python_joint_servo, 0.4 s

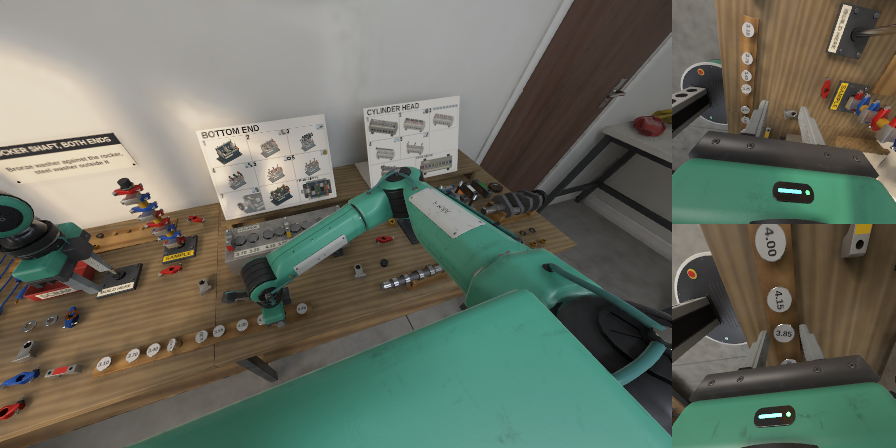R joints 74 10 -107 108 -112 76 13, 393 53 830, 0 1 -100, 100 -1 0, 45. L joints 81 70 -81 111 87 -91 -51, 522 393 1027, 0 0 -100, 100 -3 0, 45. Torso joints 690. Base. Camera 129 -23 1477, 62 -22 -76, -33 -94 0
right.servo_j([1.284, 0.183, -1.866, 1.883, -1.957, 1.335, 0.230])
right.gripper.move(0.045)
left.servo_j([1.416, 1.221, -1.415, 1.941, 1.520, -1.595, -0.889])
left.gripper.move(0.045)
torso.move(0.690)
base.move(0.000, 0.000, 0.000)

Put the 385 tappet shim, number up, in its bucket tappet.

right.servo_j([1.284, 0.182, -1.866, 1.881, -1.955, 1.335, 0.229])
right.gripper.move(0.041)
